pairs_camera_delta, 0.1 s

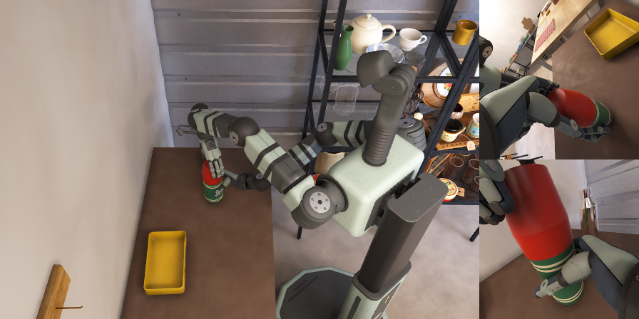R -107 99 1699, -86 51 10, -35 -71 62, 81, tips 13 -11 103, 18 89 104, 3 78 105, -10 78 102. L -105 26 1615, 1 65 76, -41 -69 60, 81, tips 13 10 103, 18 -89 104, 3 -89 105, -11 -90 102. Base. Camera 1425, 0 -66 -76

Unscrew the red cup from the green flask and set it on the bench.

R: position x=+0 y=+0 z=+0 grip=-1 thumb thumb_x=+0 thumb_y=+0 thumb_z=+0 index index_x=+0 index_y=+0 index_z=+0 middle middle_x=+0 middle_y=-5 middle_z=+0 ring ring_x=+0 ring_y=-5 ring_z=+0 | L: position x=+0 y=+6 z=+7 | base forward=+0 left=+0 turn_left=+0.0
